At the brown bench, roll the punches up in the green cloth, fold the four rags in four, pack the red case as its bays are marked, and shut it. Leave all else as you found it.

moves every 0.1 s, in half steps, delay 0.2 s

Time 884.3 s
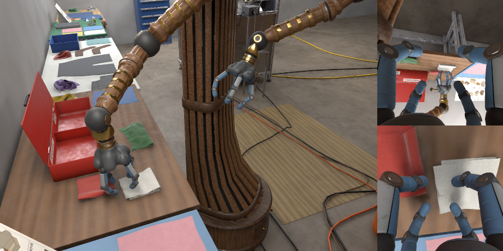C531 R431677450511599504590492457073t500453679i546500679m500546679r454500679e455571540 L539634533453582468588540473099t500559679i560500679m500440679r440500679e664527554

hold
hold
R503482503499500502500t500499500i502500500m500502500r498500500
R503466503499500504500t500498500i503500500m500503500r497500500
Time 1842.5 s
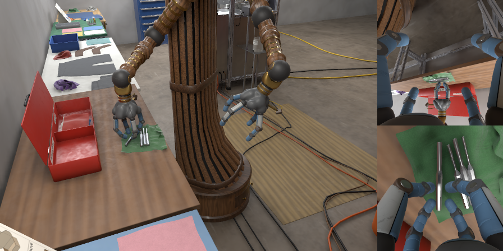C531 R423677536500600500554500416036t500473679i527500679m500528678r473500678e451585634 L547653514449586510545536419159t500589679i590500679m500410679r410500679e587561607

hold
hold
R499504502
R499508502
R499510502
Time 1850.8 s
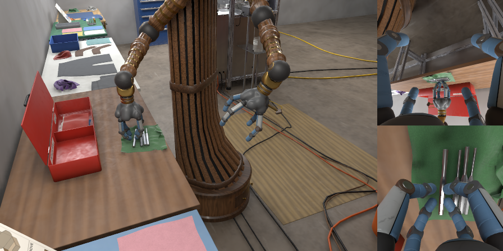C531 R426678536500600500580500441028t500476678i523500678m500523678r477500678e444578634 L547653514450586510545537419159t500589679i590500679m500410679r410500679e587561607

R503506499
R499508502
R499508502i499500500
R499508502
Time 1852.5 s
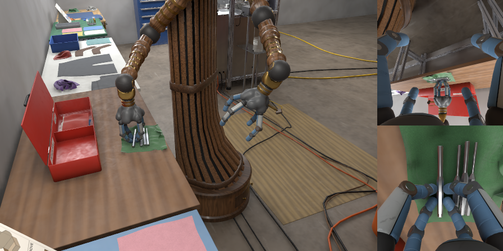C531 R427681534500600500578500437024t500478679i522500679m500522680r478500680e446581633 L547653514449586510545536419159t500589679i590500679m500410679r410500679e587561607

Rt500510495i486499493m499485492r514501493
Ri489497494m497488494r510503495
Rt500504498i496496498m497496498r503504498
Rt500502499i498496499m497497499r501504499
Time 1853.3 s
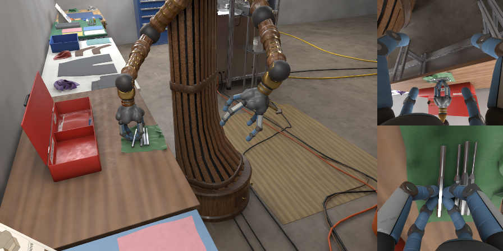C531 R427681534500600500578500437013t500483677i516504676m503516677r485497676e446580632 L547653514449586510545537419159t500589679i590500679m500410679r410500679e587561607

R499492502499498502500
R499490502t500503499i496497498m497496498r504503498
R501488503t500503499i495498498m498494497r505502498
R501486503t500504498i494498497m498493496r507502497
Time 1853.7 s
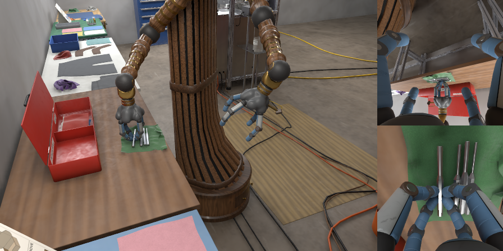C531 R427680534500600500578500438012t500484677i516502676m502516677r484498676e445580633 L547653514449586510545537419159t500589679i590500679m500410679r410500679e587561607

R499486502500498500500i493498496m498492495r508502496
R499488502i492498496
Rt500505497i491498495m497491495r509503495
Rt500506496i489498494m497489494r511503494
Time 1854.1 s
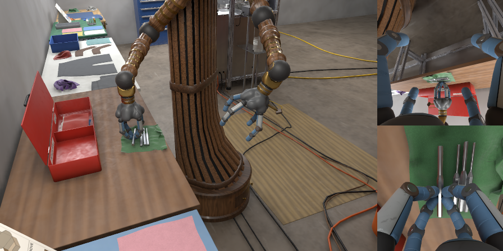C531 R427678534499600500579500439011t500484677i516502677m503515676r484497677e445579633 L547653514449586510545537419159t500589679i590500679m500410679r410500679e587561607

Rt500507496i488498493m497488493r512503493
Rt500508496r513503493
R501496503503500499500i488497493
R508492501515498501500t500507496r512504493
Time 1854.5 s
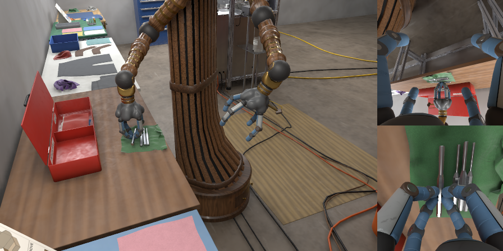C531 R427677534500600500579500439010t500485676i515503676m503514676r485496677e444579634 L547653514449586510545536419159t500589679i590500679m500410679r410500679e587561607

R515490499525496503500
R527494502518494503500
R533496508508492501500
R536496511504492501500
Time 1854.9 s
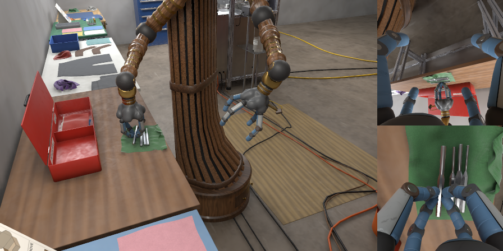C531 R429676534498599512580508441009t500486676i515503676m502514676r486495676e441578628 L547653514449586510545536419159t500589679i590500679m500410679r410500679e587561607

R538496512502492501500
R538498512503492499500
R533500508503494499500
R519506505496496499500
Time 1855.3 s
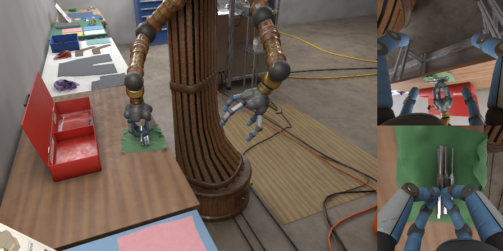C531 R437676536497599514584510446007t500487675i512501674m503514676r486495676e441578627 L548653514449586510545537419159t500589679i590500679m500410679r410500679e587561607

R509506504492498499500
R504508506491500496500
R504510506493500497500
R502510505494500498500
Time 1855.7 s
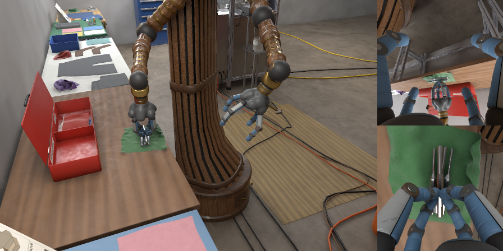C531 R441676537496599511585509448007t500488675i510500673m503514676r486496676e442578629 L547653514449586510545537419159t500589679i590500679m500410679r410500679e587561607

hold
hold
R501504503495500496500
R500500504493502497500
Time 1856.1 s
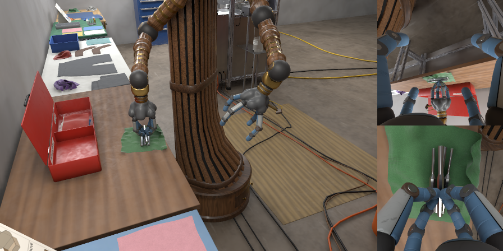C531 R441676537497600509585507448007t500488674i510500673m503515677r486496676e443578632 L547653515449586510545536419159t500589679i590500679m500410679r410500679e587561607

R502500505493504497500
R505500504494508498500
R505500504496510499500
R505500504496508499500
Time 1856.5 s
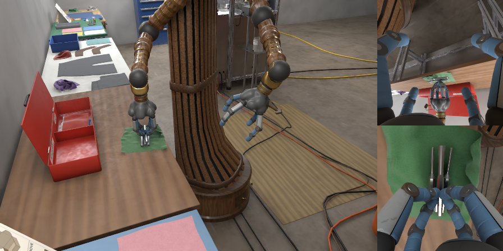C531 R441676537499600505584504446007t500488675i510500673m504515677r486496676e444578635 L547653514449586510545536419159t500589679i590500679m500410679r410500679e587561607

R505502504496508499500t500503499i496500498m497490494r508503495
R503502503496508499500t500499501i501500501m497496498r502503499e518512509
R503502503496504499500t500497501i504500502m498499499r500503500
R499502504496502500500t500499501i501500501m501498500r502501500
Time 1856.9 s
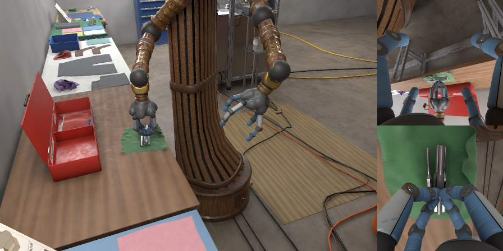C531 R443676538500600503580502441004t500488675i510500673m500512675r487498675e447579637 L548653514449586510545537419159t500589679i590500679m500410679r410500679e587561607

R499502504t500497503i506500504m501505503r495501503
Rt500500503i503500504m500502503r498500503
Rt500501502i501500503m500500503r500500503
Rt500504500i497500501
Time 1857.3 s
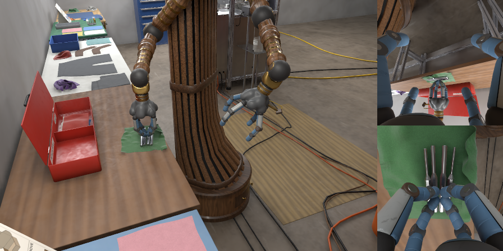C531 R443677538500600500579500439010t500485678i515500677m500514677r485500677e449581639 L547653514449586510545537419159t500589679i590500679m500410679r410500679e587561607

Rt500505500i495500500m500495500r505500500
Rt500505500i495500500m500494500r506500500
Rt500505500i495500500m500494500r506500500
R501498503t500498499i500500499m500501499r500500499
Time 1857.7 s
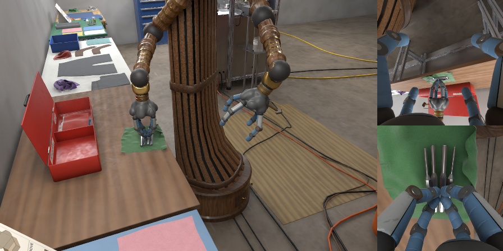C531 R443677538500600500580500439005t500488679i513500679m500513679r487500680e449581639 L547653514449586510545537419159t500589679i590500679m500410679r410500679e587561607

R506494502499500504500t500494499i503500498m500504498r497500498
R509492504498498510500t500501499i498500499m500499498r502500498
R513490505497498514500t500497500i503500500m500503500r497500500
R516490504497500514500r497500500
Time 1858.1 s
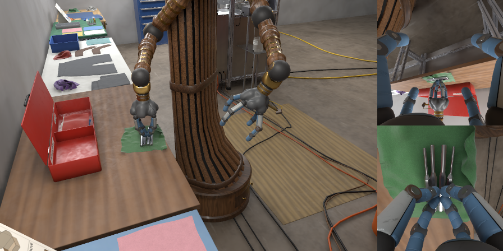C531 R443676538498600500580502440008t500486679i514500679m500514679r486500679e449581639 L547653514449586510545537419159t500589679i590500679m500410679r410500679e587561607

R515492501497498518500t500491500i508500500m500508500r491500500
R515496499497496525500t500499500i501500500m500502500r498500500
R517498500496496528500t500495500i505500500m500506500r495500500
R517498500494496528500t500499500i502500500m500502500r498500500
